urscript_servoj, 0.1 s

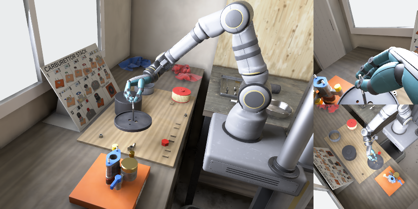R joints 6 20 -6 118 -97 -65 114, 461 112 1041, -23 80 -56, 96 29 2, 0, tips 13 33 105, 20 46 105, 5 46 105. Torso joints 585. Base. Camera 209 779 1430, 21 -84 -49, -95 -29 9
servoj([0.1120, 0.3502, -0.1130, 2.0605, -1.6964, -1.1258, 1.9860])
rq_move(255)
set_thumb([0.013, 0.033, 0.105])
set_index([0.020, 0.046, 0.105])
set_middle([0.005, 0.046, 0.105])
set_torso([0.585])
set_base([0.000, 0.000, 0.0000])

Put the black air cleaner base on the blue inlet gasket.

servoj([0.0276, 0.2694, -0.0550, 2.0993, -1.6494, -1.0234, 2.0268])
rq_move(254)
set_thumb([0.013, 0.039, 0.103])
set_index([0.020, 0.043, 0.104])
set_middle([0.005, 0.042, 0.103])
set_base([0.000, 0.000, 0.0005])
